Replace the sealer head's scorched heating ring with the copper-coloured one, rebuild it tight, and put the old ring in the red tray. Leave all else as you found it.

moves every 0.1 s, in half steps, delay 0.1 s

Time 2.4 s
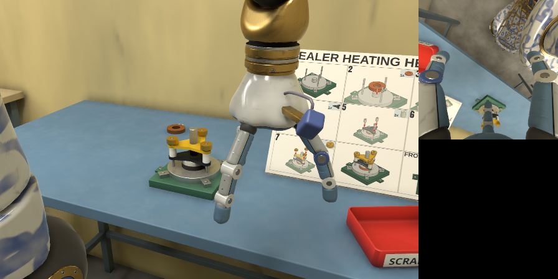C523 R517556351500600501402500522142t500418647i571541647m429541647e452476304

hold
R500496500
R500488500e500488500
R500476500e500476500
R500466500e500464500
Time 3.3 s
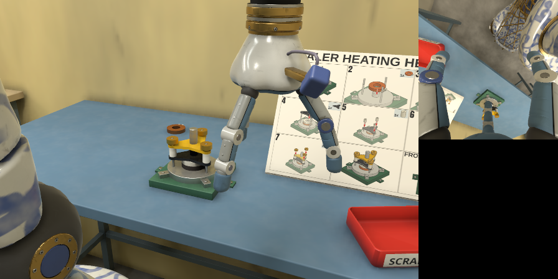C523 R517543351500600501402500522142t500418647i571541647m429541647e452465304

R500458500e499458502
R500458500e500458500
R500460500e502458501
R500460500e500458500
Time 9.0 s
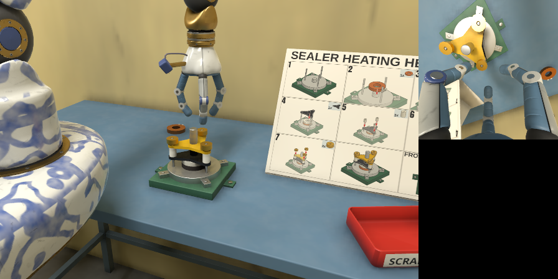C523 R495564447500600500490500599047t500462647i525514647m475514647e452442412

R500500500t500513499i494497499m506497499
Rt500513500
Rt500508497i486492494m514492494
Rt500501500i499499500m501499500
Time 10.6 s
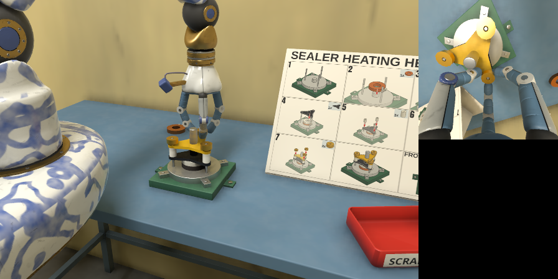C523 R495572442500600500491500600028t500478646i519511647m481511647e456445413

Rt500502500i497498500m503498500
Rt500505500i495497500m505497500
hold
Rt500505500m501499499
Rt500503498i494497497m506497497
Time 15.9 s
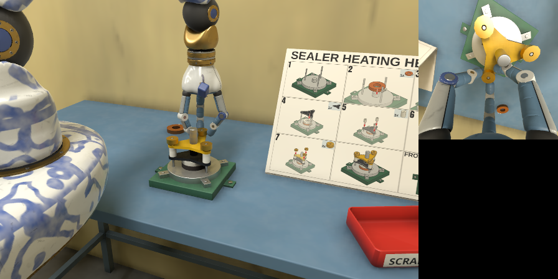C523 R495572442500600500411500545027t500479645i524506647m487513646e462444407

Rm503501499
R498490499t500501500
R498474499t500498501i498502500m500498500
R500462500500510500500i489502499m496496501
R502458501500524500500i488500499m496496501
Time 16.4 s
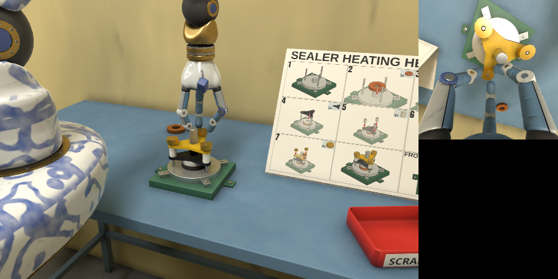C523 R495568442500600500412500547026t500478646i521508647m487512646e459442405

R502468501500554500500t500506498i489498496m505493497
R500484500500590500500t500502500i498500499m501498500
R500494500500610500500t500507501i496499501m503498501
R500498500499616502500t500508501i499500502
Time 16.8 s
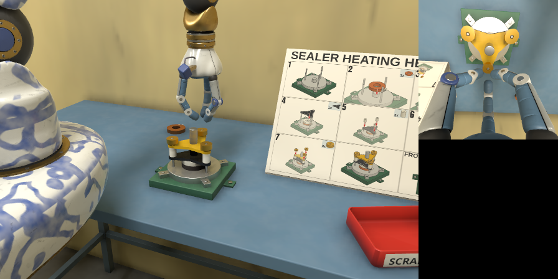C523 R495563442500600500452500588016t500481646i513507646m487507646e454440406

R500500500500618500500t500504501i497499501m503498501
R501500498498618499500t500505500i498499500m503498500
R500500500498618499500t500506497i491495495m509495495
R500500500498618499500t500502500i499499500m502499500
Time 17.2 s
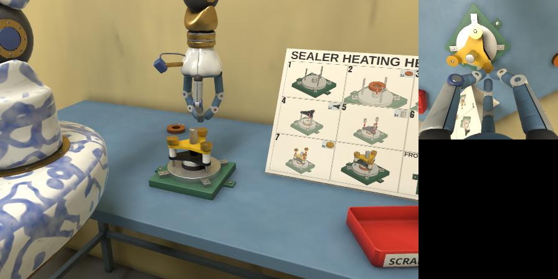C523 R495563442500600500536500593005t500489646i509505646m491505646e450441410

R500500500500618500500
R500500500500616500500e475508526
R501500498498616499500
R500500500498618499500
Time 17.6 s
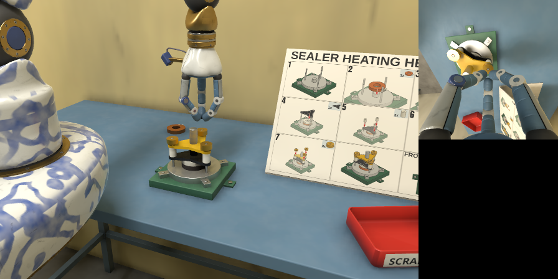C523 R495563442500600500595501532005t500489647i509505647m491505647e445443416

R500500500501618498500
R501500498499618497500
R500500500498616499500
R499500502500618500500
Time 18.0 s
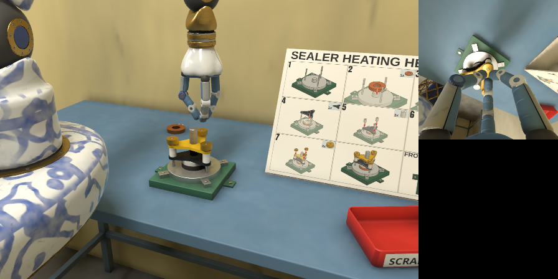C523 R495563442500600500586500449005t500489647i509505647m491505647e440445421

R500504500500618500500
R499514497498616499500e473528540
R500520500498616499500e473534545
R500520500499618497500
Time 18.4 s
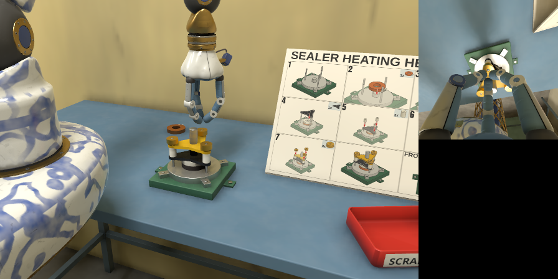C523 R495566442499600500516500401005t500489647i509505647m491505647e435451429

R501522498499586497500
R498526499500540500500
R500522500500478500500
R500512500500420500500m499500500
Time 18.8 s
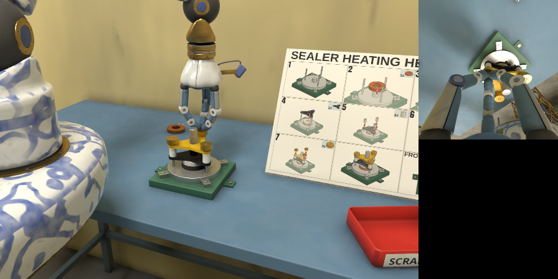C523 R495569442500600500484500401005t500489646i508506646m491505646e434454433

R500512500499386502500
R500512500499378502500i502499501
R498512499501374503500m500502501
R498512499501376503500i503499501m500503501
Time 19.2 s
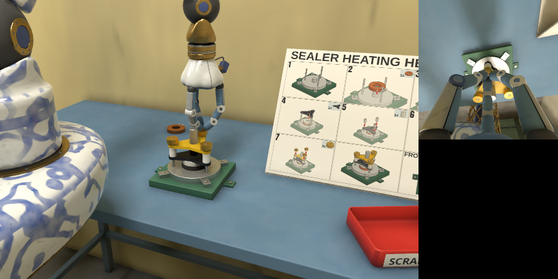C523 R495569442500600500564500423004t500490646i508506646m490504646e441449426

R498512499500376500500i503498501m500503501
R498512499500374500500i504498501m500504501e530490478
R500512500499374502500e531492481
R500512500499376502500t500498502e532494477
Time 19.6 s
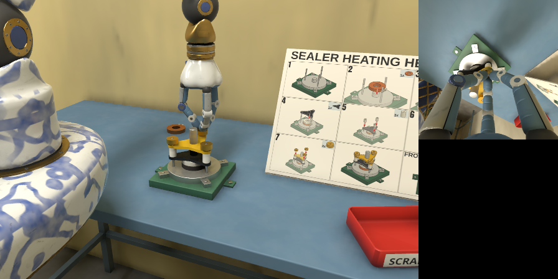C523 R495569442500600500600500502004t500490646i508506646m491504646e446446420

R500512500499376502500i504498502m500504502e532496477
R500512500501374503500e532496477
R502512501502376501500t500497502
R500512500502374501500t500496502i505498502m499504502
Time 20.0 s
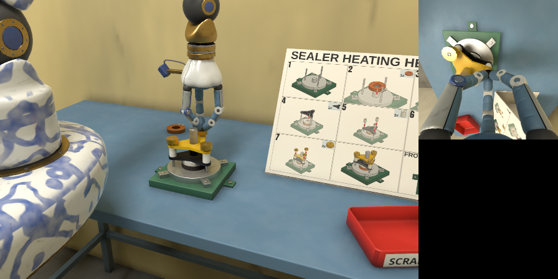C523 R495569442500600500561500579004t500491646i509506646m491504646e452444414

R499512502500376500500
R499512502500374500500i505498502m499505502
R499512502499376502500t500496502i505498502
R499512502499374502500m498505502
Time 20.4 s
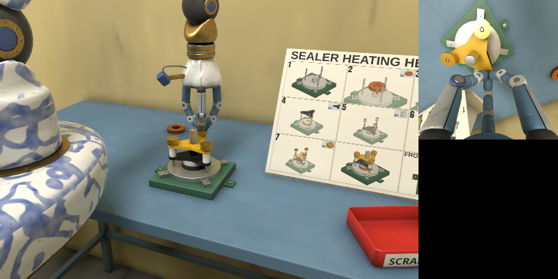C523 R495569442500600500476500597004t500490646i509505646m492504646e457443409

R499512502502406501500t500496502
R500512500502454501500t500495502m498506502
Ri506499502m497506502
hold
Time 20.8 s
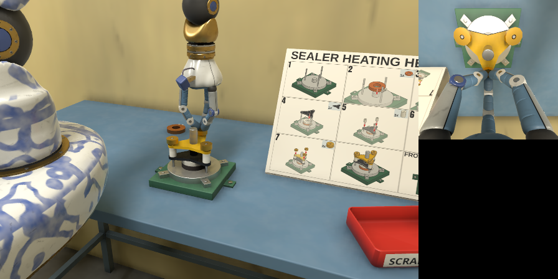C523 R495569442500600500439500579004t500490646i509505646m492505646e460443406

hold
R500512500500466500500m496505502
R499512502500418500500
R500512500499386502500
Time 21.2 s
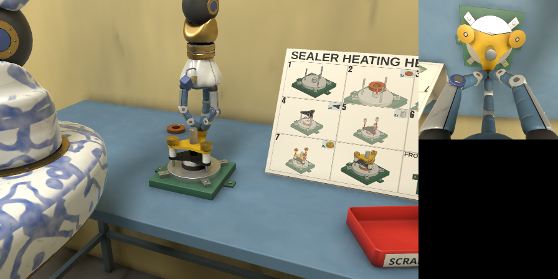C523 R495569442501600500420500561005t500489646i509505646m492506646e461443405

R500512500501376503500t500495502i506500502
R502512501501376503500m496504503
R501512503502376501500e528510482
R501512503502406501500t500495503i506501503m495503503
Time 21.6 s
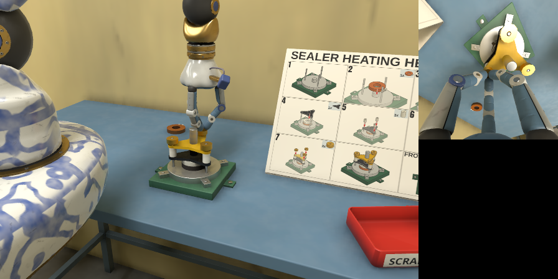C523 R495569442500600500403500477005t500489646i509504646m492507646e466443400

R501512503500454500500i506501503
R501512503500486500500
Ri506501503m494502503
Rt500494503
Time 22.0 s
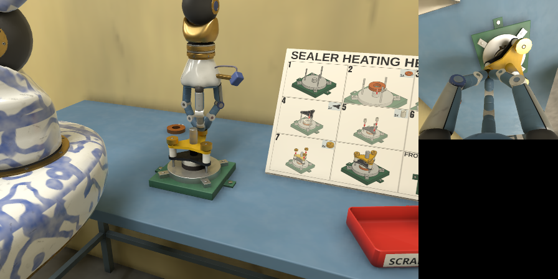C523 R495569442500600500409500458005t500490646i509504646m492507646e467444399

R499506502i506502503
R499496502m494501503
R501492503500530500500
R502494501500578500500t500499500m498500501
R502496501500610500500t500504498i497500498m503498498
